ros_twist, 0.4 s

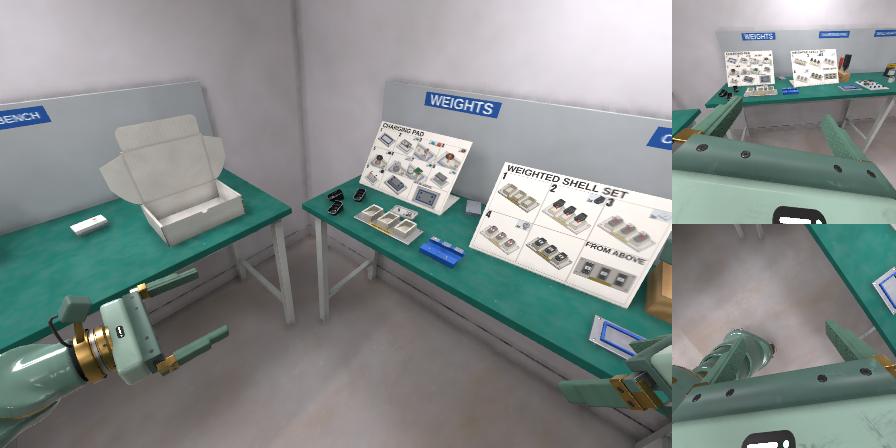R 383 -231 312, 36 18 -91, 60 -79 8, 110. L 360 310 269, 83 -55 -7, -55 -80 -25, 110. Base. Head 16 35. Camera 135 25 634, 78 23 -58, 28 -96 0

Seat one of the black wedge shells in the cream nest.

right_twist: {linear: {x: 0.000, y: 0.000, z: 0.000}, angular: {x: 0.00, y: 0.00, z: 0.00}}
right_gripper: {position: 0.110}
left_twist: {linear: {x: 0.000, y: 0.000, z: 0.000}, angular: {x: 0.00, y: 0.00, z: 0.00}}
left_gripper: {position: 0.110}
cmd_vel: {linear: {x: 0.097, y: 0.036}, angular: {z: -0.014}}
head: {pan: 0.00, tilt: 0.00}
